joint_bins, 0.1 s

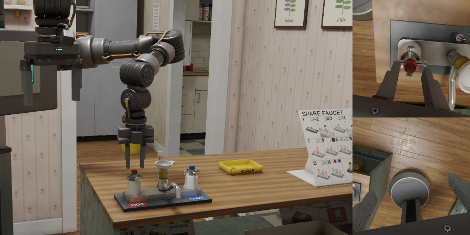R joints 130 6 -128 71 -74 47 148, 600 -157 397, 0 0 -100, 0 -100 0, 110. L joints 100 34 -114 119 -70 -1 -44, 455 239 132, 1 0 -100, 59 81 1, 34. Torso joints 767. Base. Camera 1433 -717 550, -64 75 -19, 76 65 4

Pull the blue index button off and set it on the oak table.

128 128 128 127 128 128 128 255 132 133 128 124 126 133 120 78 128 128 128 128
